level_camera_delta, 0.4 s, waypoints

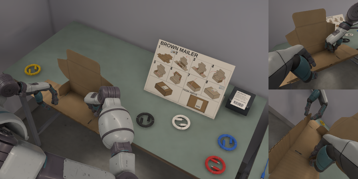R -154 1229 1023, 12 98 16, -79 0 62, 0, tips 21 41 152, 30 56 153, 6 60 152. L -377 1173 1014, 37 92 -13, -56 11 -82, 19, tips 21 -36 153, 30 -76 155, 6 -75 154. Base. Camera 2053, 3 72 69, 100 -3 0

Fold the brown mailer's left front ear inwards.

R502510501499500501500t505533486i498481490m500493496 L466482482508520492497t500497500i500500500m500500500 B500500500
